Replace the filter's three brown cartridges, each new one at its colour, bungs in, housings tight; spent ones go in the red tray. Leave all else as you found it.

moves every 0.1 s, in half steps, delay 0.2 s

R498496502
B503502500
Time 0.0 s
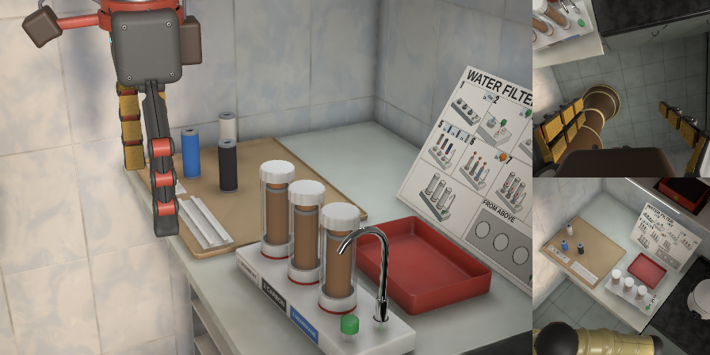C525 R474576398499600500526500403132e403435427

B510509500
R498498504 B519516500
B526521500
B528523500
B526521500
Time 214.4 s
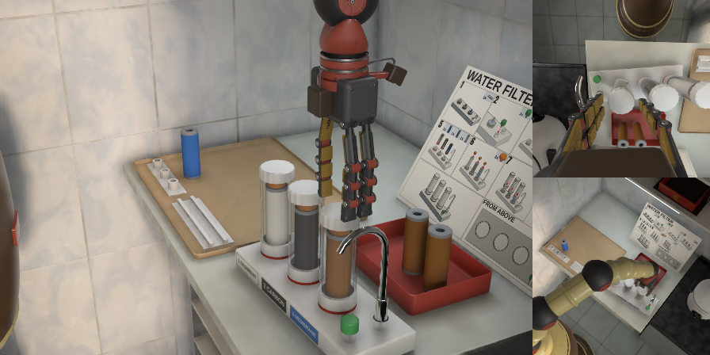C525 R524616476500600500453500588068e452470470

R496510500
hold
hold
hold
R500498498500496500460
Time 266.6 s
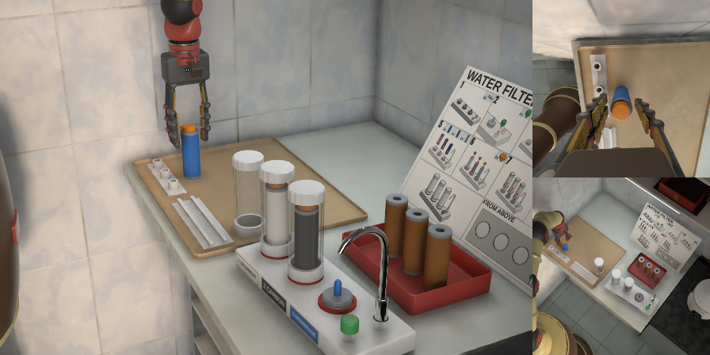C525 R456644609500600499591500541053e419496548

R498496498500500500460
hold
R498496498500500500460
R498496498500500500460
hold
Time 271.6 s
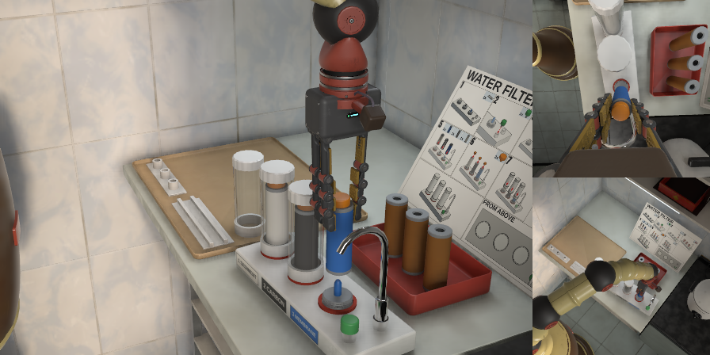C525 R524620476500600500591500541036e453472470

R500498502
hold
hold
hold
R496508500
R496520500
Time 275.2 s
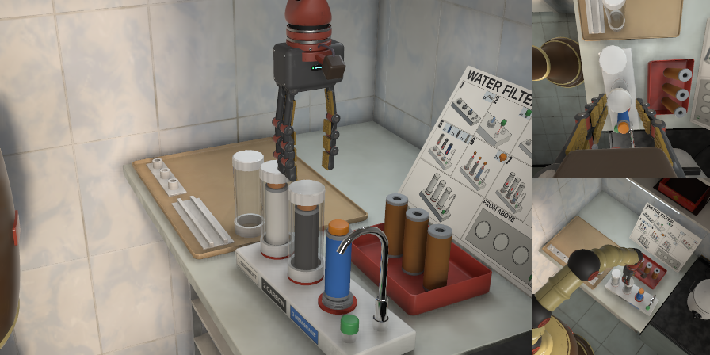C525 R512611501500600499591500541056e444463481

R450498597
R450498597
R448498597
R450506595
R452520589
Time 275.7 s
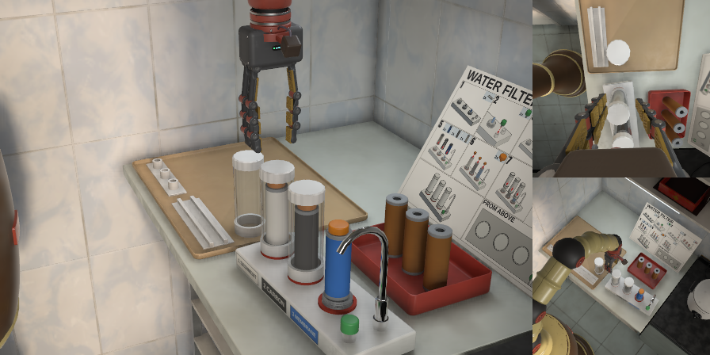C525 R499611528500600499591500541056e437462496

R461532572
R475540546
R488530523
R494514504
hold
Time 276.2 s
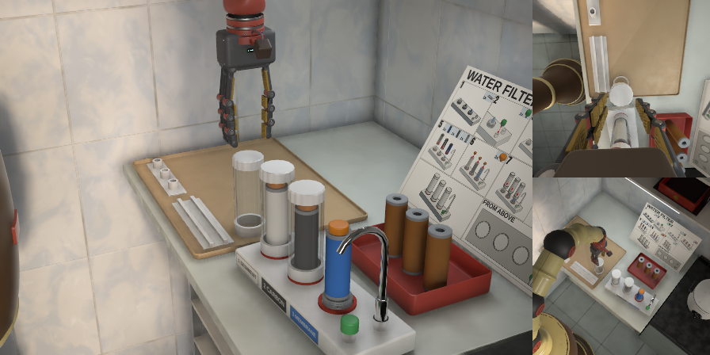C525 R489619548500600499591501541056e434467509

hold
hold
hold
hold
hold
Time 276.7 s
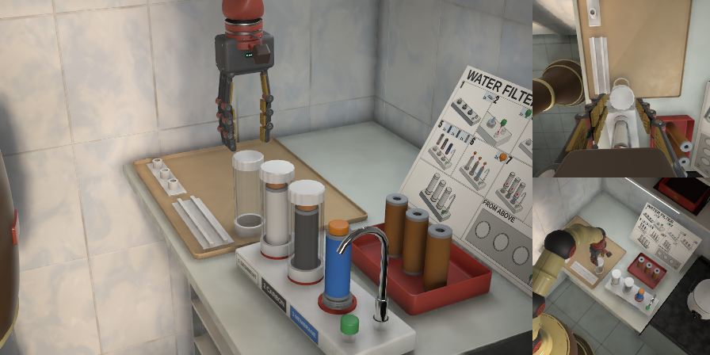C525 R489620548500600500591500541056e435468510

R500496496
hold
hold
hold
R498512500500500500514
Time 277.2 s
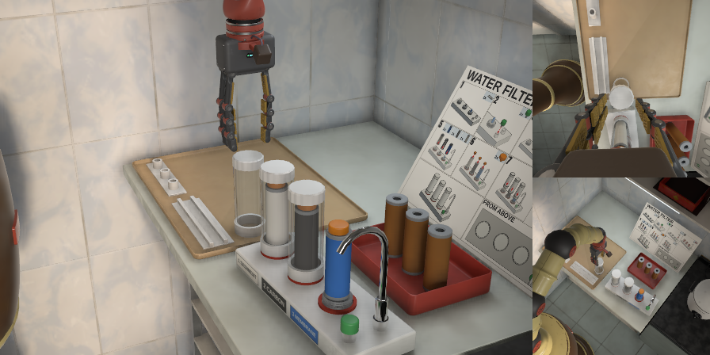C525 R490620548500600500591500541056e435468510

R498526500
R496540498
R498542498
R498538498
R500524498
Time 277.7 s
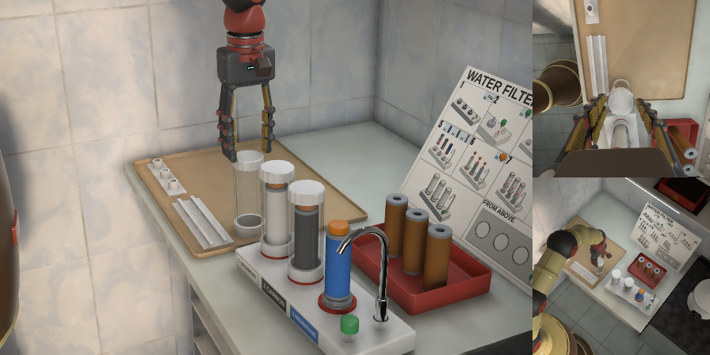C525 R489627548499600499591501541062e437472511

R498510498
hold
hold
hold
hold
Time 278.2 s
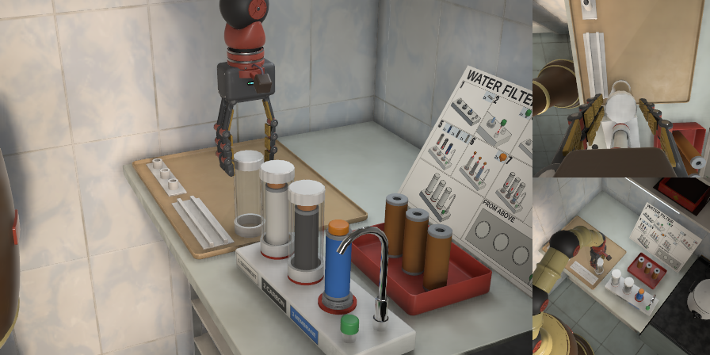C525 R489632548500600499591501541070e439477513

hold
R498496496500500500460
R498496496500500500460
R498496498502500500460
hold
R498496498500500500460
R498496496500500500460
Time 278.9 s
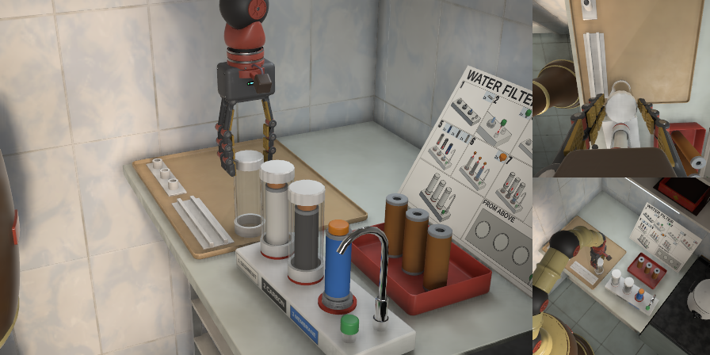C525 R489632548500600500591500541060e439476513

R498496498500500500490
R498496498500500500490
R498496498500500500490
hold
R498484498
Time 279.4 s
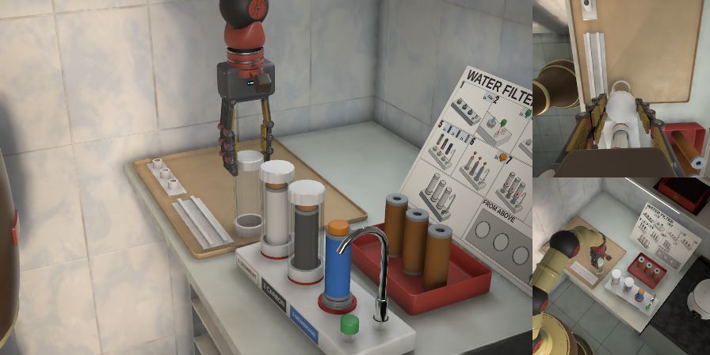C525 R489632548500600500591500541054e439476513

R498464498
R500434494500498498500
R501406490500492500500
R505390482500486500500
R512390471500482502500
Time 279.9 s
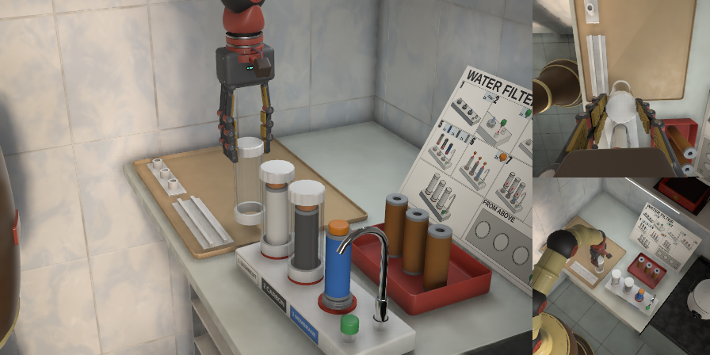C525 R489623548500600500590500543054e436471511

R516394463500480502500
R519394461498480502500
R519394459498480500500
R517396459498478500500
R519410453500476500500
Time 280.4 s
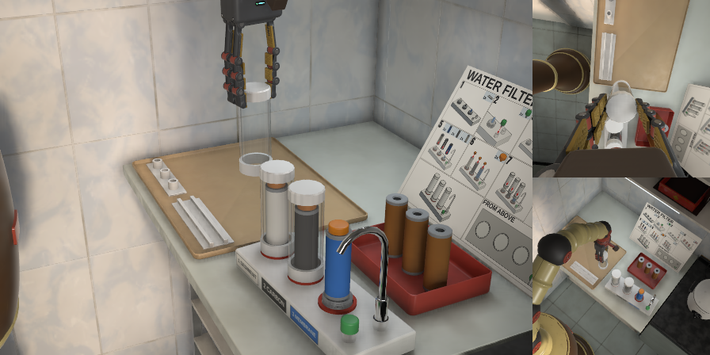C525 R493594540500600500582500557054e428454500

R524436445500476502500
R533464430498476502500
R544484413498476500500
R548492401500476498500
R549494397500476498500
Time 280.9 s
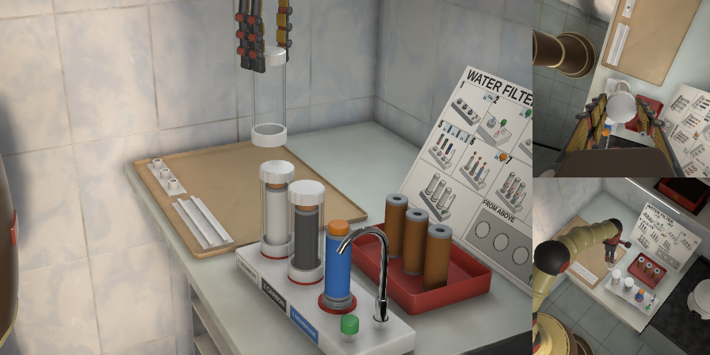C525 R500577525500600500567500574054e424445490

R547494397498476498500
R547496399498476500500
R547496399498478500500
R547498399498478498500
R544506407498478498500
